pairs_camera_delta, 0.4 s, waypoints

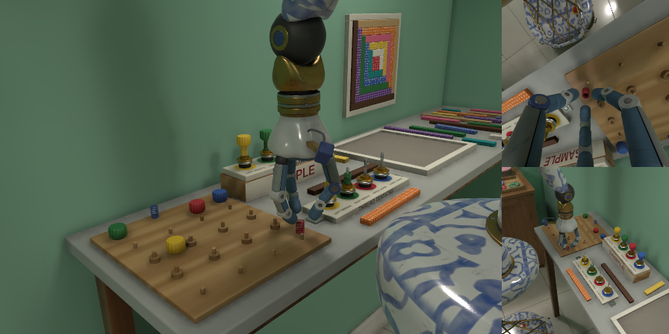R 75 65 633, 5 95 32, -96 -4 28, 24, tips 0 -20 147, 17 10 147, -17 10 147. Base. Camera 314, -4 -95 -32

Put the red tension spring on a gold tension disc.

position x=+0 y=+14 z=+6 grip=+1 thumb thumb_x=+0 thumb_y=+0 thumb_z=+0 index index_x=+1 index_y=+0 index_z=+0 middle middle_x=+0 middle_y=+0 middle_z=+0 | base forward=+0 left=+0 turn_left=+0.0
